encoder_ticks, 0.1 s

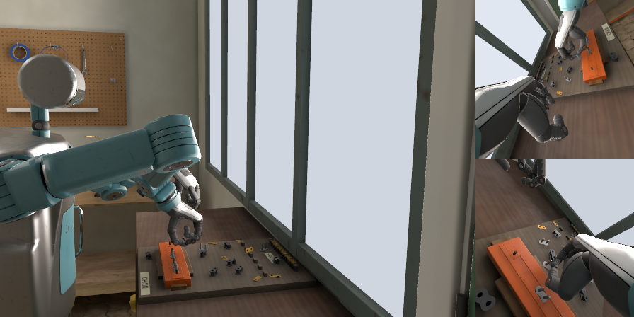R joints 119 11 -112 118 60 -66 102, 438 33 55, -5 2 -100, 96 29 -4, 0, tips 18 36 106, 19 51 108, 7 44 65. L joints 49 53 -20 119 81 -88 -10, 466 240 102, 0 0 -100, -57 82 0, 15, tips 17 -25 106, 17 -68 108, 6 -43 74. Torso joints 233. Base. Camera 310 -1067 445, 24 96 -13, 97 -24 1
3406,2170,773,3394,2731,1293,3212,0,18,36,106,19,51,108,7,44,65,2610,2646,1826,3406,2967,1048,1937,15,17,-25,106,17,-68,108,6,-43,74,233,0,0,2048

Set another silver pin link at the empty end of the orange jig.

3406,2074,803,3366,2798,1208,3358,0,18,40,104,20,48,106,7,45,63,2612,2646,1827,3407,2969,1046,1938,16,17,-25,106,17,-68,108,6,-43,75,232,0,0,2048
